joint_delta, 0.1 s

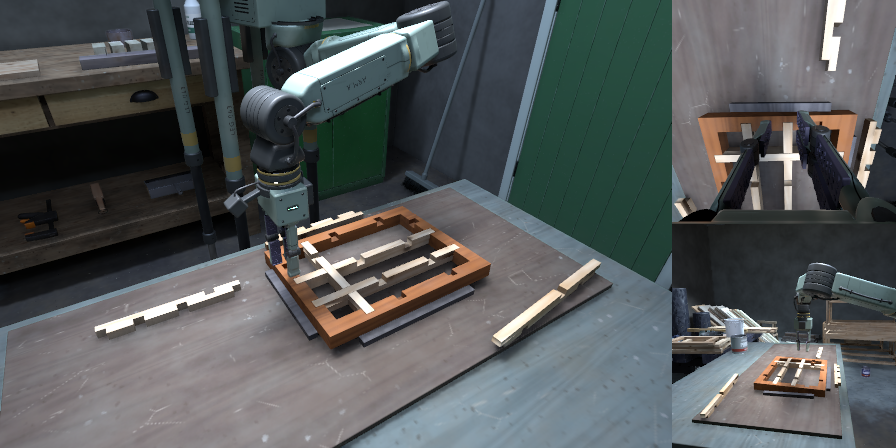R joints -9 108 96 106 76 79 11, 582 -340 103, 2 0 -100, -96 27 -2, 32. Torso joints 582. Base. Camera 1028 -672 538, -59 59 -55, 71 71 0

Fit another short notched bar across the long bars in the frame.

R573498505475498501452500
